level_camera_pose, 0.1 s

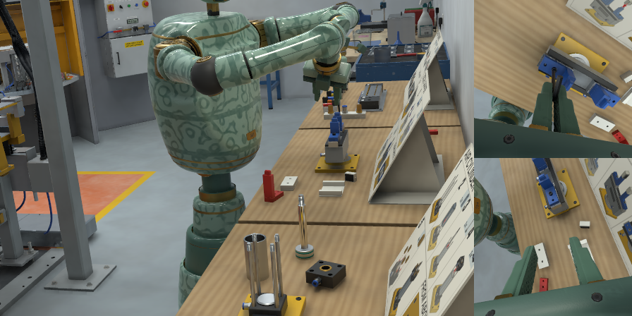R 205 352 1687, 5 79 61, 91 21 -35, 42. L 271 407 1973, 0 100 -1, 3 -1 -100, 5. Base. Camera 610, -2 28 96, 100 9 0
R551588672505579561591521465042 L568602743500600499503499400005 B500500500

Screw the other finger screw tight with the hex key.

L568602743500600499548499412000
